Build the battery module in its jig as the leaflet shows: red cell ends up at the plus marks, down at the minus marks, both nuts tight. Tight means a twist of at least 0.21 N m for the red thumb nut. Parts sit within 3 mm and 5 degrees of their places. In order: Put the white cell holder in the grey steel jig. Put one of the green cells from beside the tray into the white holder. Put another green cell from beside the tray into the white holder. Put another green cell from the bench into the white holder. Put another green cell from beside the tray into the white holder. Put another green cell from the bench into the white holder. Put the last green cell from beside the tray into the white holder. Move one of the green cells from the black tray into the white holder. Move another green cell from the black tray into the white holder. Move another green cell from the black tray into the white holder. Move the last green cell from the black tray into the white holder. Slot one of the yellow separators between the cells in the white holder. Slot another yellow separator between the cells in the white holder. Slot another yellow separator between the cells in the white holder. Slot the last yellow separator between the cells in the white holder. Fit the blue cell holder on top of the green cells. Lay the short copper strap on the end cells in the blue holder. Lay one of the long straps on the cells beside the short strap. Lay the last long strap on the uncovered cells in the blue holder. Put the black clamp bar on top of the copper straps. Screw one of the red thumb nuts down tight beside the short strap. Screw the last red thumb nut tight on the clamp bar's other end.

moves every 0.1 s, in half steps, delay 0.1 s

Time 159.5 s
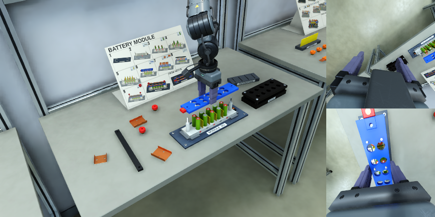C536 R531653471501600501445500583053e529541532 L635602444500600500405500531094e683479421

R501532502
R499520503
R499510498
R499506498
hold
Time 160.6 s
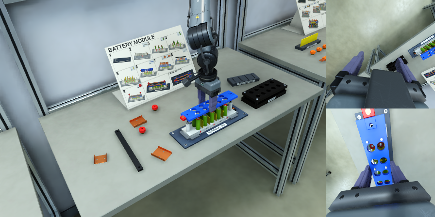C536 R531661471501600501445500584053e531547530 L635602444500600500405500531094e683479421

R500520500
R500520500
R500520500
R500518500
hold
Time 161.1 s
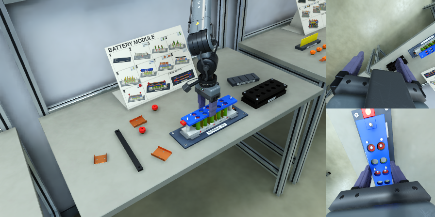C536 R531667471501600501445500584053e533550528 L635602444500600500405500531094e683479421

R498502501
hold
hold
R500500500500498500511
hold
R501500502500500500500
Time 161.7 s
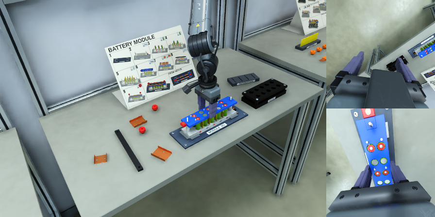C536 R531668471501600500445500583053e533551528 L635602444500600500405500531094e683479421

hold
R500500500
hold
R500498500
R500488500
R500474500
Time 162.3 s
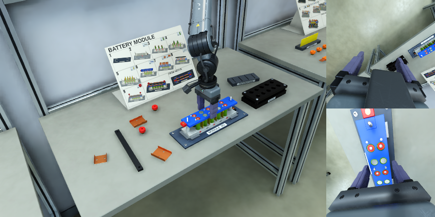C536 R531668471501600500445500584064e533551528 L635602444500600500405500531094e683479421

R497460499
R500454500
R500460500
R500472500
hold
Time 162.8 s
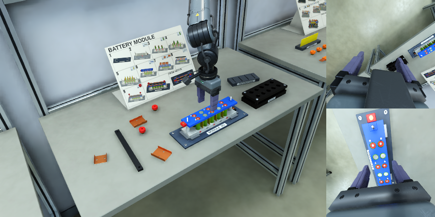C536 R531658471501600500445500584064e530545531 L635602444500600500405500531094e683479421

hold
R500500500
hold
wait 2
B501498503
B502492511
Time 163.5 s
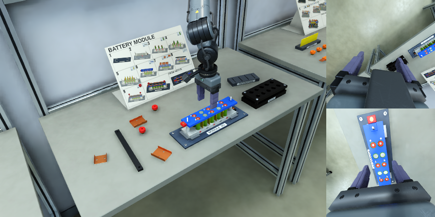C536 R531656471501600500445500584064e530544531 L635602444500600500405500531094e683479421

B503484523
B504475536
B506468547
B508462556
B510457564
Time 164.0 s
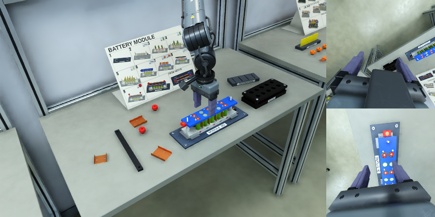C536 R526657458501600501436500577064e519544517 L633602443500600500402500521094e683479424

B511453570
B511451573
B511451574
R502500499 B512451573
B511453570
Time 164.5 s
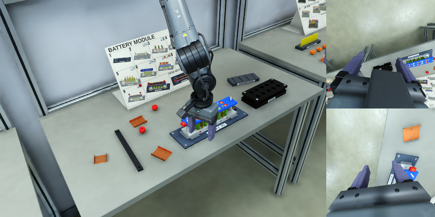C536 R520656422501600501418500557064e497544477 L627602436500600500400500494094e681479432

B510456565
B509461559
B507467550
B505474540
B504481528
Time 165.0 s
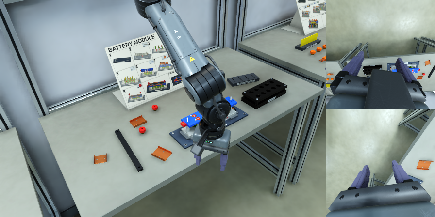C536 R524656389501600501407500536064e488544438 L624602429500600500405500470094e677479438

B502489516
hold
hold
hold
hold
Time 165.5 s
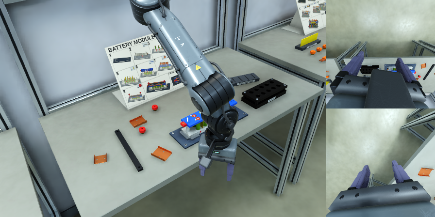C536 R526656382501600501405500531064e488544428 L624602427500600500407500465094e676479439

hold
hold
R500502500 L500502500
R500512500e500512500 L500512500e500512500
R500524500e500526500 L500524500e500524500
R501528502e500528500 L501526502e501528502
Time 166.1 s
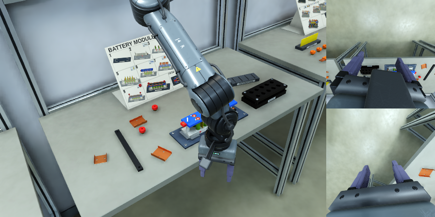C536 R526658382501600501405500531064e488545428 L624604427500600500407500465094e676481439

R500516500e498516501 L500516500
hold
hold
hold
hold
R498500501500500500496
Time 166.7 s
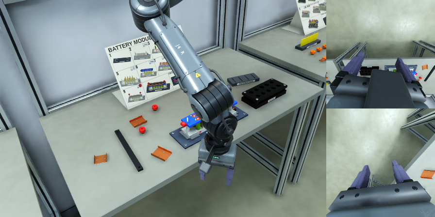C536 R526661382501600501405500531064e487549429 L624607427500600500407500465094e676484439

R484502508500498500500
R466504517500496500500
R441506529500492500500
R423508538500488500500
R414508542500488500500
